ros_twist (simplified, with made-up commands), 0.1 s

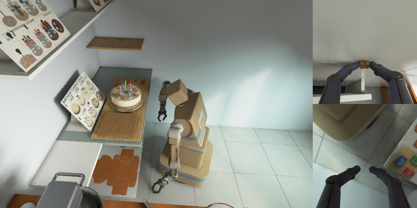R 358 -177 394, 0 0 -100, 72 69 0, 19, tips 0 -18 146, 0 17 146. L 211 432 16, 45 43 -78, -70 72 0, 22, tips 0 17 146, 0 -21 147. Base. Camera -101 1362 1893, 26 -74 -62, -94 -35 3

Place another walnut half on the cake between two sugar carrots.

right_twist: {linear: {x: 0.000, y: 0.000, z: 0.000}, angular: {x: 0.00, y: 0.00, z: 0.00}}
right_gripper: {position: 0.019}
right_thumb: {thumb_x: 0.000, thumb_y: 0.000, thumb_z: 0.000}
right_index: {index_x: 0.000, index_y: 0.000, index_z: 0.000}
left_twist: {linear: {x: 0.000, y: 0.000, z: 0.000}, angular: {x: 0.00, y: 0.00, z: 0.00}}
left_gripper: {position: 0.007}
left_thumb: {thumb_x: 0.000, thumb_y: -0.013, thumb_z: -0.007}
left_index: {index_x: 0.000, index_y: 0.018, index_z: -0.010}
cmd_vel: {linear: {x: 0.000, y: 0.000}, angular: {z: 0.00}}
